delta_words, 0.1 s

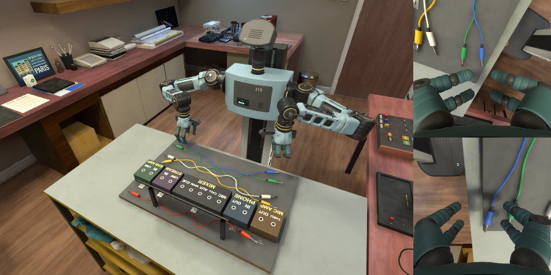R -134 725 959, 0 100 0, -48 0 -88, 69, tips 19 -42 128, 19 43 128, -19 42 128, -19 -42 128. L 273 649 712, 0 100 0, 8 0 100, 24, tips 19 20 109, 19 -20 108, -19 -20 109, -19 20 108. Base. Camera 777, -3 61 79, 100 4 0

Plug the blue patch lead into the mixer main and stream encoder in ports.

R left 5 down 9 near 10 cw 7 close 26t500514484i500485484m500485484r500514484 L left 14 down 30 away 1 close 7t500496498i500506497m500506497r500494497 B500500500
